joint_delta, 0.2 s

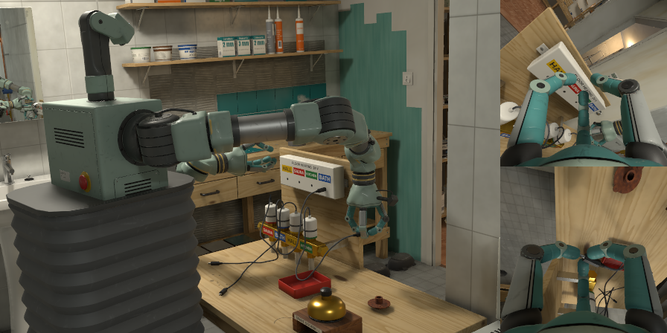R joints 97 42 -123 75 -99 75 39, 578 -348 142, 3 -1 -100, -86 51 -3, 12, tips 0 -15 131, 13 7 131, -12 6 131. L joints 60 30 -85 122 -1 -85 -71, 588 22 321, 95 -31 0, 0 0 100, 26, tips 0 21 147, 18 -11 147, -18 -11 147. Torso joints 449. Base. Camera -637 -1254 662, 65 73 -20, 74 -67 -6

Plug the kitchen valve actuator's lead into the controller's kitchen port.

R610535488642473567567488t500503498i494497496m505498497 L500500500499501500500501t500500500i500500500m500500500 B500500500
